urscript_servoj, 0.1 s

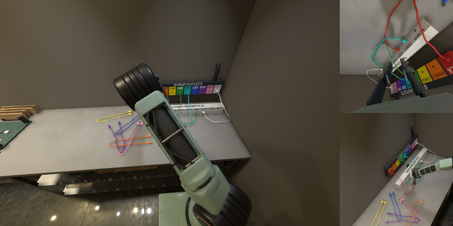R joints -43 48 -25 89 -33 39 100, 652 116 183, 44 -47 -77, 74 68 1, 30. Torso joints 416. Base. Head -4 44. Camera 2 130 756, 72 -5 -69, -7 -100 0
servoj([-0.7527, 0.8456, -0.4355, 1.5449, -0.5711, 0.6763, 1.7487])
rq_move(200)
set_torso([0.416])
set_base([0.000, 0.000, 0.0000])
set_head([-0.0690, 0.7671])

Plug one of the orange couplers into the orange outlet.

servoj([-0.8267, 0.9203, -0.4243, 1.4422, -0.4781, 0.8607, 1.8732])
set_base([0.000, 0.000, 0.0002])
set_head([-0.0661, 0.7694])
